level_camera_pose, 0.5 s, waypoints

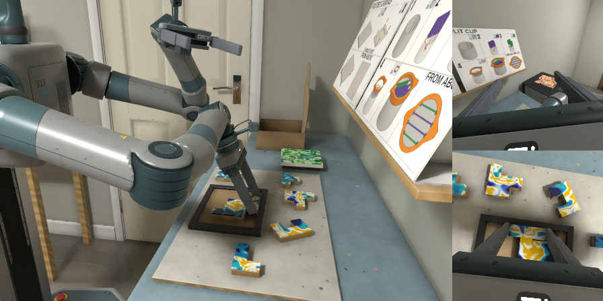R 79 447 839, 42 90 -8, -19 0 -98, 88. L -30 32 799, 54 13 -83, -82 -13 -56, 128. Base. Camera 492, 0 34 94, 100 0 0
R520612460542590492481500402088 L493508450554513417418487444128 B500500500

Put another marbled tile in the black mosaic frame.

R520612460542590492482500402103
